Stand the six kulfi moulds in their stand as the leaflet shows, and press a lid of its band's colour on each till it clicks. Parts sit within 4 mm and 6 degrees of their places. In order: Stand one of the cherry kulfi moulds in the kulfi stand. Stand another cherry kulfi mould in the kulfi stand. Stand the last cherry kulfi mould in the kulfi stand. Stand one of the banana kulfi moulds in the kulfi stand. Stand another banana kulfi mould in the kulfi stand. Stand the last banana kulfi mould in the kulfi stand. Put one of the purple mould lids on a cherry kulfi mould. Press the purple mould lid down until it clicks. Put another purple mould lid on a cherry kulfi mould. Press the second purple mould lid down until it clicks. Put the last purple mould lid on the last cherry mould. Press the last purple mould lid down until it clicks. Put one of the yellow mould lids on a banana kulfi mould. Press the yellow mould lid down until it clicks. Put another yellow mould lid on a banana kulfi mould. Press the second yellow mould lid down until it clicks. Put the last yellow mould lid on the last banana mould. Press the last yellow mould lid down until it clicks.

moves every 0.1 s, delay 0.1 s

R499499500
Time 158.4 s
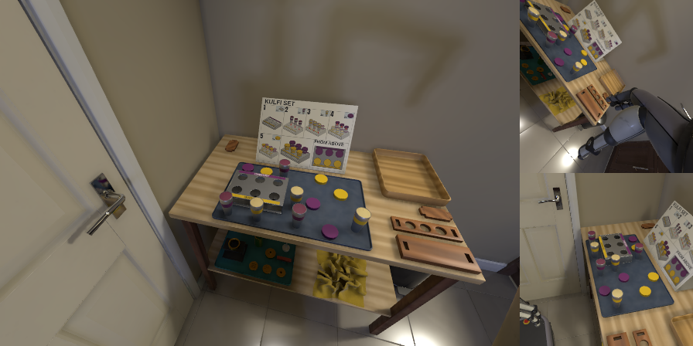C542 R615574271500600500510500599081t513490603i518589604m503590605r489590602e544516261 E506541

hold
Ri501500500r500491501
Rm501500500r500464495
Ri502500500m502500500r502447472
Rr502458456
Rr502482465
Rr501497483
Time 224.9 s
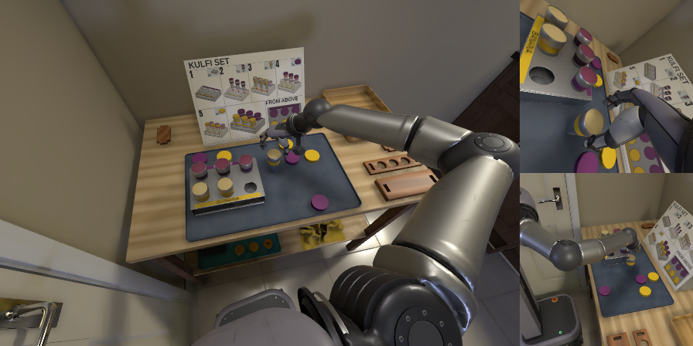C556 R510630359500600500413500549060t513502605i520575605m506575605r492534555e583566300 E481555

R499512499t500504500i500495500m500495500
Rt500504500i500495500m500495500
Rt500504500i500495500m500495500
Rt500504500i500495500m500495500
Rt500504500i500495500m500495500
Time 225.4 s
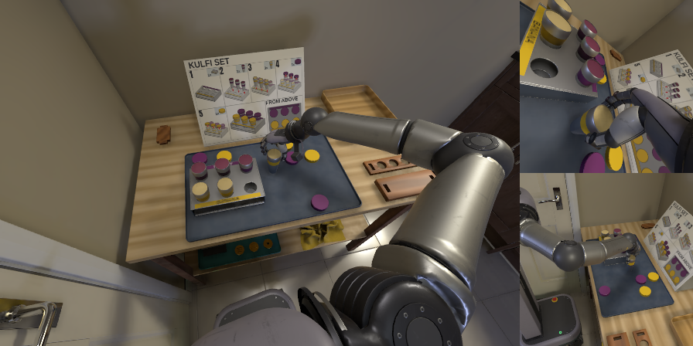C556 R510634359500600500413499549047t513508605i520568605m506568605r492534555e582567300 E481555

Rt500504500i500495500m500495500
Rt500499500i500499500m500499500
Rt500510499i500496499m500496499
Rt501521497i499492499m499492498r500500498
Rt502527494i499488498m499488496
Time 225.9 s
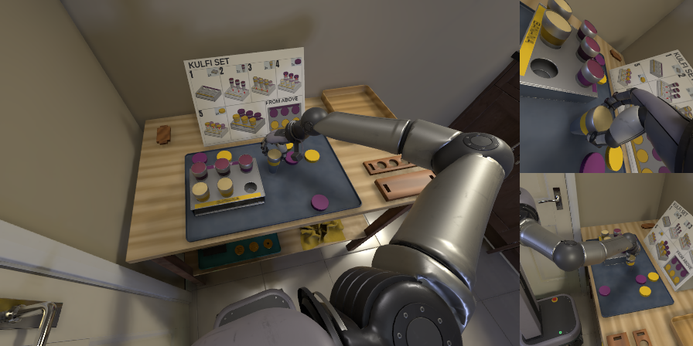C556 R510634359500600500413499549041t512511605i520565605m505564605r492534555e582567300 E481555

Rr500500497
Rt502526494i499485497m500485496
Rr500500498
R499497499m500486496r500500498
R498486498
R497473496r500500498
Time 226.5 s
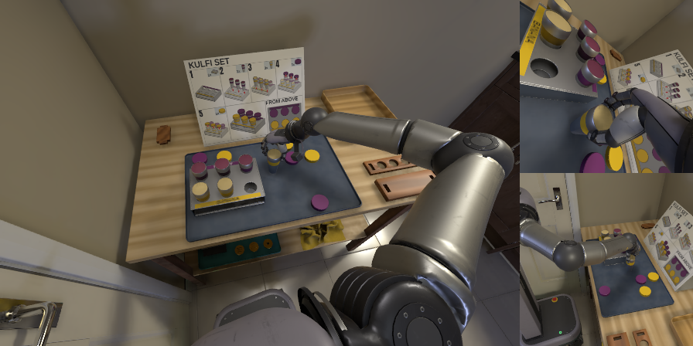C556 R510634359500600500413500549040t513512605i520564605m505564605r492534551e582566300 E481555

R491461488
R485455479e506489492
R479452471r500501498e506490492
R476453468
R476462467
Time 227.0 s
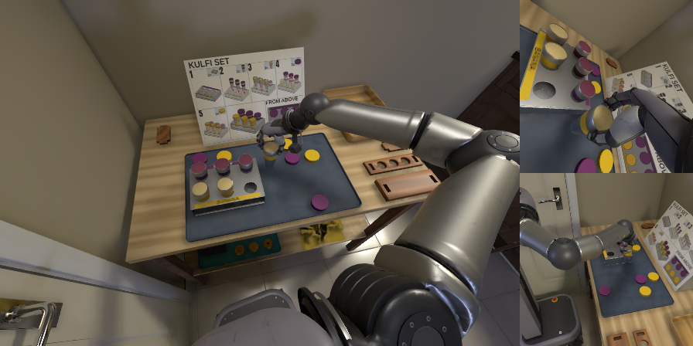C556 R505616352500600501413499549040t513512605i520564605m505564605r492534548e585562297 E481555

R476475467
R475496466r500501500
R475513467
R479524472
R485525479
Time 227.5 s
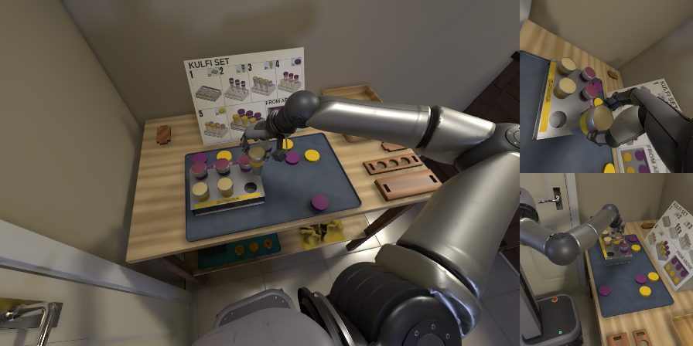C556 R494612337500600501413500550040t513512605i520564605m505564605r492535547e583559298 E481555

R491517488
hold
hold
hold
hold
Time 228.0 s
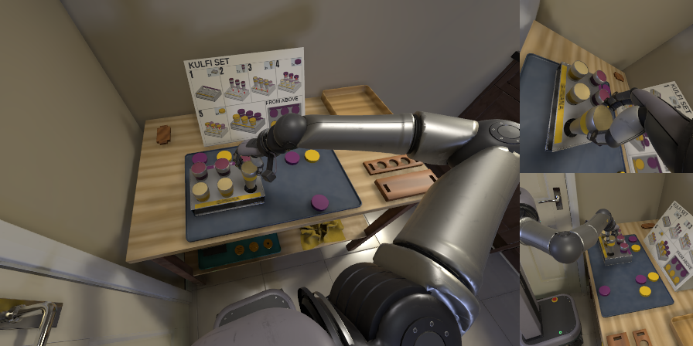C556 R492617333499600500413499550040t513512605i520564605m505564605r492536547e582559299 E481555

hold
R499499499
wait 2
R499512500499500499500
R498524501
R498534501e494511508
R498535500t503527494i498485497r499501499
R499529499
R500521499
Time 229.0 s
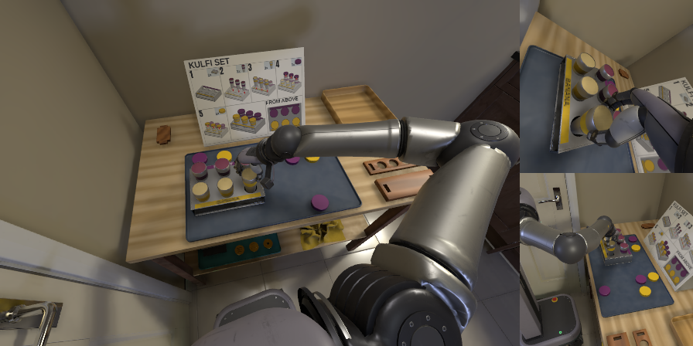C556 R491629334500600499413501549040t513512605i520564605m505564605r491536547e579563302 E481555

R500511499
hold
R499501499
hold
hold
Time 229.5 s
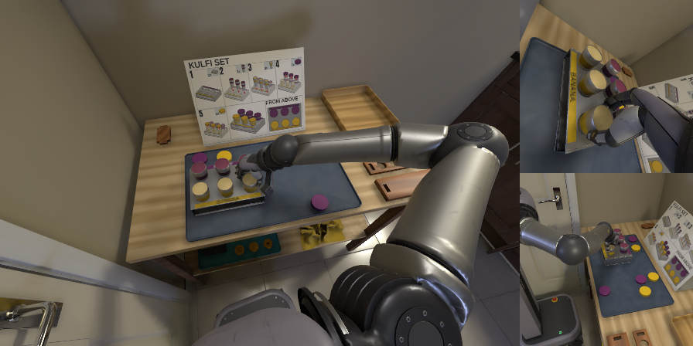C556 R491633334500600499413500550040t513511605i520564605m505563605r491537546e579563303 E481555

Rt501521496i499489498m500490497
R499499500t500507499i499496499m500497499
R499498500t500499500i500501500m500501500
R500495500t500498500i500502500m500502500
R501485499t500498500i500503500m500503500
R504474498501500501500t500497500i500504500m500504500
R515472496t500491500i500511500m500512500r500499504
R530479494t500486500i500516500m500517500
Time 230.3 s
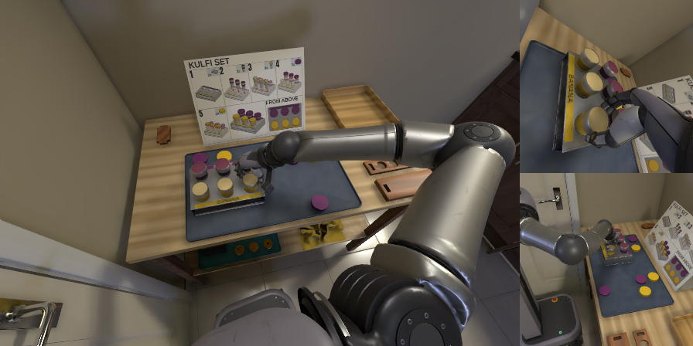C556 R492627334500600500413500550049t513507605i520569605m505568605r491536547e582562300 E481555

R546490492t500489500m500513500r500499504
R556500491r501499504
R560512490t500500499r501499504
R560522490t500501500r500499504
R558529490
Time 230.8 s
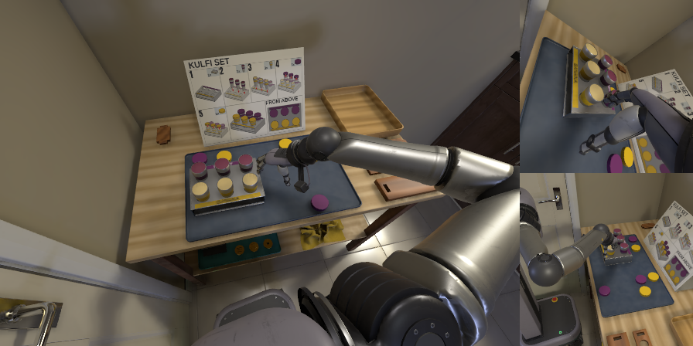C556 R514626331499600500413499550075t513495605i520583605m505583606r492534554e599575279 E481555

R557532491
R557533491e511525448
R556533491
R548528493
R537521494
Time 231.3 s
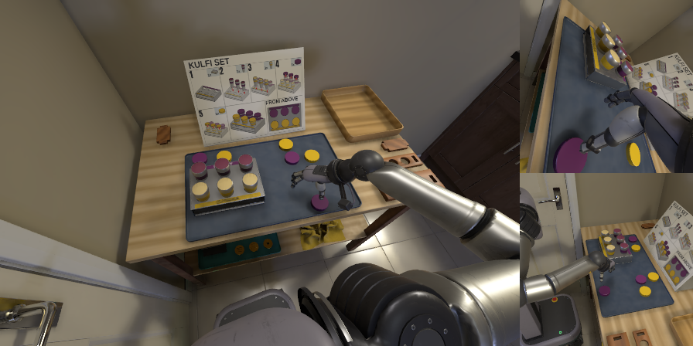C556 R539640327499600500413499550076t513495605i520583605m505583606r491534555e604586257 E481555

R522512497
hold
hold
hold
hold
hold
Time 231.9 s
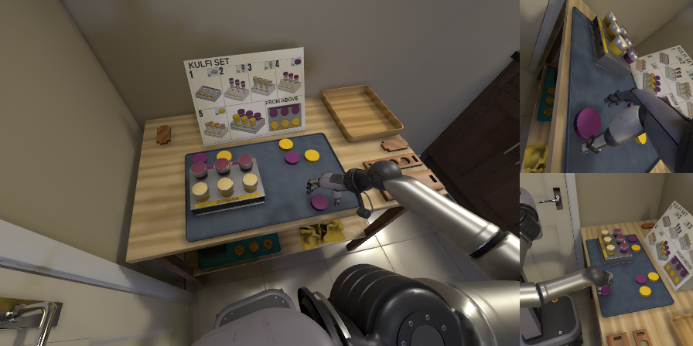C556 R547644326499600500413499549075t513495605i520583605m505583606r491534555e604587253 E481555

hold
hold
hold
R499500501
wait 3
R499509500t500504500i500496500m500496500
R498518501i500495500
